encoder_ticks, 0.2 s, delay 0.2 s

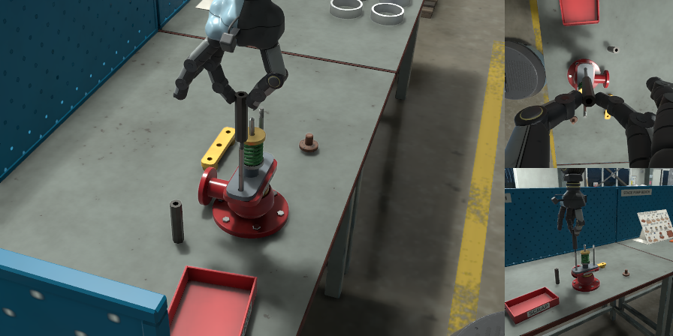R joints -42 44 -21 101 23 36 3, 683 306 302, 6 0 -100, 99 9 6, 15, tips 0 -21 176, 30 94 176, 0 18 178, -30 103 174. Torso joints 754. Camera 277 1169 881, 32 -73 -61, -91 -42 1
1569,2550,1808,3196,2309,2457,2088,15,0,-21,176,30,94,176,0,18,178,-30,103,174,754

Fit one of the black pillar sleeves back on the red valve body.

1573,2554,1812,3198,2311,2449,2084,0,0,-12,172,30,94,176,0,4,172,-30,108,170,755
